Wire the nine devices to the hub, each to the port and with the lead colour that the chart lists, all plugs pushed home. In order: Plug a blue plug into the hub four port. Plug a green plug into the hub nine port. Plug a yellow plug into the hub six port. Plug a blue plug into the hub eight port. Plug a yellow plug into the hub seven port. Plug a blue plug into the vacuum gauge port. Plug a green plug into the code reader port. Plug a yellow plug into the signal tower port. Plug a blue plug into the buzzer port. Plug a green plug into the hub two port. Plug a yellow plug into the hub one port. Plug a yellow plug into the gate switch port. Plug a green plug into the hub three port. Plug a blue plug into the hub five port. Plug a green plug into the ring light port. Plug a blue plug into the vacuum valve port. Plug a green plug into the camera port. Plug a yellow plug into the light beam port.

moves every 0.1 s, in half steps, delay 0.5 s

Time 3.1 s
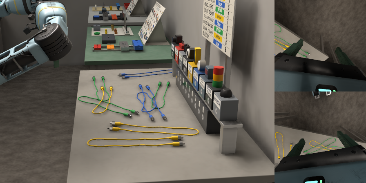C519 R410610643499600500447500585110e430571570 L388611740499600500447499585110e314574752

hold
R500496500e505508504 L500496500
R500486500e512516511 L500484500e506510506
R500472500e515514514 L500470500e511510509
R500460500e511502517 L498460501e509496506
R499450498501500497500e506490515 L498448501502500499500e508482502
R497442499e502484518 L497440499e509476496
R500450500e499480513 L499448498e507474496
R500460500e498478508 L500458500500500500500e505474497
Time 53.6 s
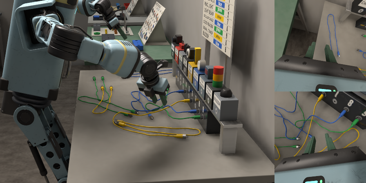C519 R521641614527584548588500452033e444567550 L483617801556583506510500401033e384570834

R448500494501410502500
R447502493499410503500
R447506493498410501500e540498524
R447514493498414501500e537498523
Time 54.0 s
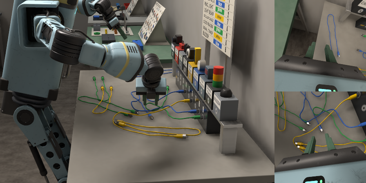C519 R510641612496583555600500507033e445570550 L483617801555583506510500401033e384570834

R451534495498424501500e531506520
R456554496498440501500e527516518
R470556499500466500500
R484548501500488500500
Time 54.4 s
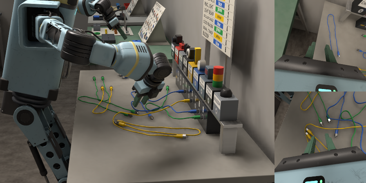C519 R499641611462583541574500568033e452571554 L483617801556583506510500401033e384570834

R493526500
R497510499
hold
hold
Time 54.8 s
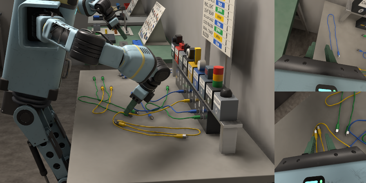C519 R488650610446583517531500595033e459573559 L483617801555583506510500401033e384570834

R503514505500506500488
R506528508500508500500
R504522507
R502506503500502500500
hold
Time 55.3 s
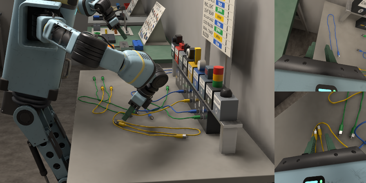C519 R487655610446583516528500596033e460575560 L483617801556583506510500401033e384571834

hold
hold
hold
R502502499
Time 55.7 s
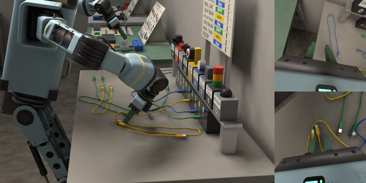C519 R488659611447583518532500595021e462577561 L483617801555583506510500401033e384571834

R500508500
R500510500
R500512500
R500512500
R500512500
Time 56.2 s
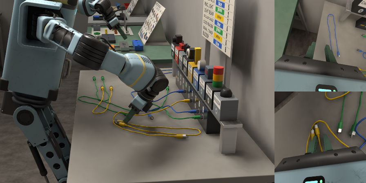C519 R488659611447583518532500595021e461577561 L483617801556583506510500401033e384571834

R500500500
hold
hold
hold
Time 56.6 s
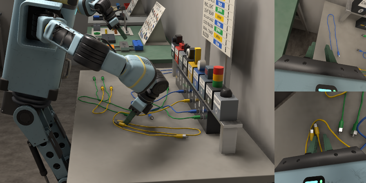C519 R488661611447583518532500595021e462578561 L483617801556583506510500401033e384571834

hold
hold
R498500494499500498512
R495500489
